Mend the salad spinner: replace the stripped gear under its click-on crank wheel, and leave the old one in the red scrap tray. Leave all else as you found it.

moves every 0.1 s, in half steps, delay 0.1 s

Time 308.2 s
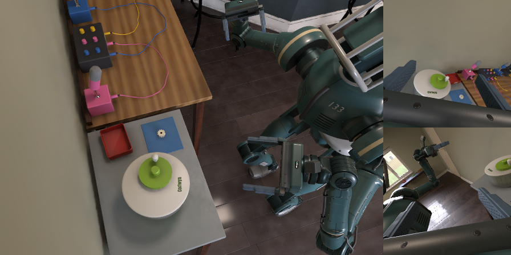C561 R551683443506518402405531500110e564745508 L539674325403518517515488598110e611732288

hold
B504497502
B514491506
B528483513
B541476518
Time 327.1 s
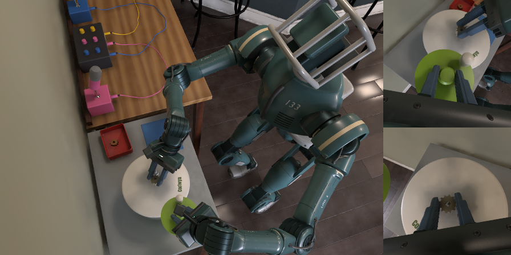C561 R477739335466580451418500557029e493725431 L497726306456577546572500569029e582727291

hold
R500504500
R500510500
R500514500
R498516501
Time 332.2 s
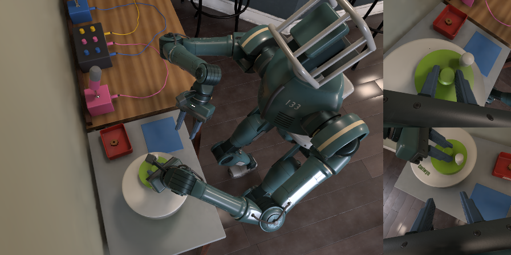C561 R501721370468583454418500557046e487709455 L476741346456577546573500569029e565734308

L500544500
L500552500
L500554500
L500556500
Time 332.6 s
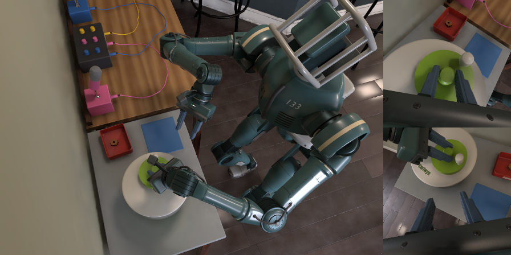C561 R502721370468583454418500557046e487709455 L476741346453575547573502569029e566735307

hold
hold
L500544500
L500530500
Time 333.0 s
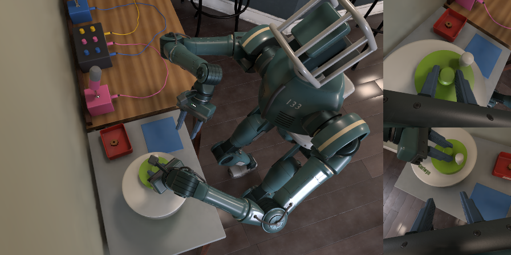C561 R502721370468583454418500557046e487709455 L476741346453575548573501569029e566735307

L500518500
L500506500
L500496500
L501488502
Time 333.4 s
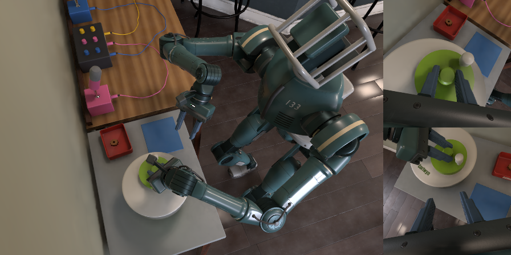C561 R501721370468583454418500557046e487709454 L476741346456577546573500569029e565734308

L501486502
hold
hold
hold
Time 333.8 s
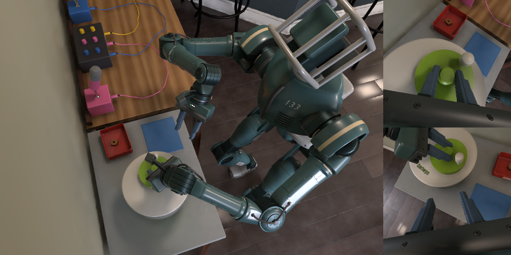C561 R501721370468583454418500557046e487709454 L476739346456577546573500569029e564732308

L500504500
L500510500500500500518
L502510499
hold
hold
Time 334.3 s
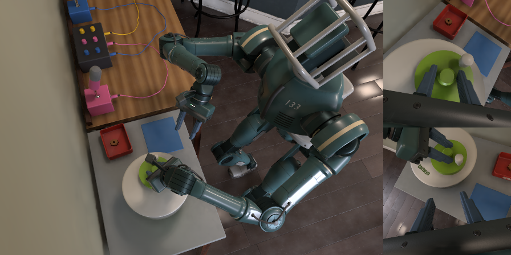C561 R501721370468583454418500557046e487709454 L476741346456577546573500569046e565733308

L500498500
L500480500
L502456499
L515434495e491472495
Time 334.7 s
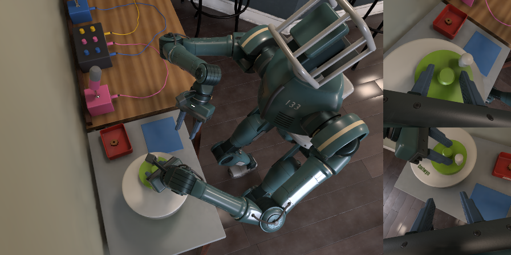C561 R501721370468583454418500557046e487709454 L476738346456577546572500569047e564731307

L534426487500496500500e502476486
L564442471499490498500
L589462460497484497500
R500500500 L605478455496482495500
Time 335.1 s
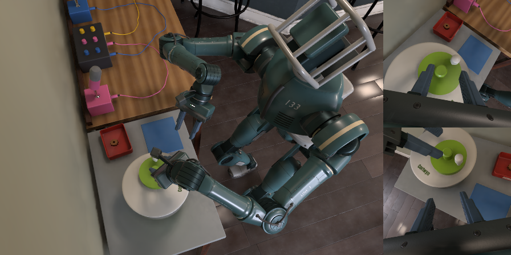C561 R501721370468583454418500557046e487709455 L485725342455578543569500572047e569728301

L605480455498482496500
L598482459498484496500e569498447
L587484463498486496500e567486450
L568486472498490496500
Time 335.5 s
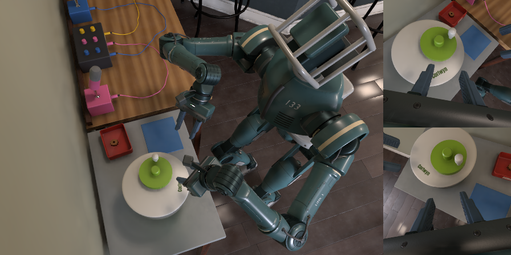C561 R501721370468583454418500557046e487709455 L508720333451580535558500581047e583728290

L552490479498492496500
L528496490
hold
L500500500
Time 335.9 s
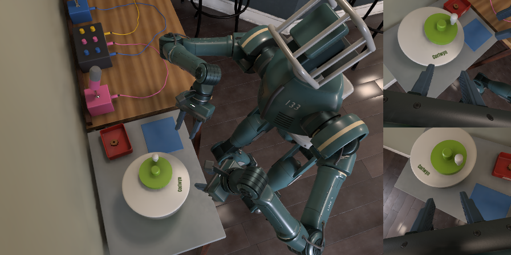C561 R501721370468583454418500557046e487709455 L515719330451581532555500583047e588727287

hold
hold
hold
hold
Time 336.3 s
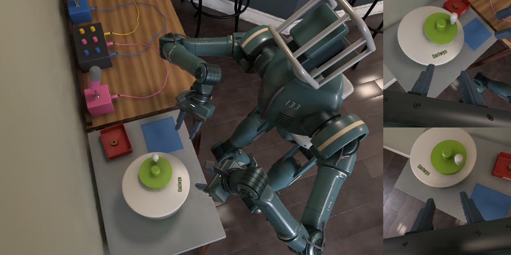C561 R501721370468583454418500557046e487709454 L515719330451581533556500583047e588727287

hold
hold
hold
hold
